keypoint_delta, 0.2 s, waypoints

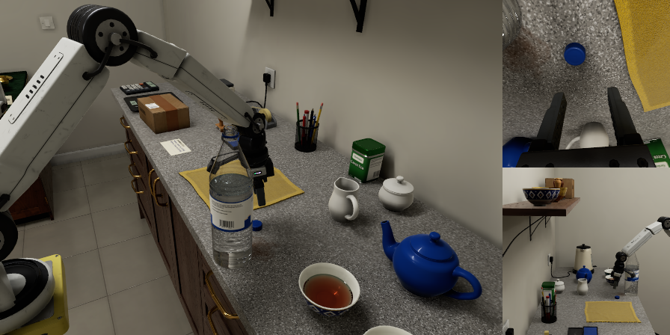R 26 464 709, 15 99 2, -18 1 98, 44. Camera 553, 1 48 88, 100 -1 0

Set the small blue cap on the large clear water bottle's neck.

R507536510482495474463508468
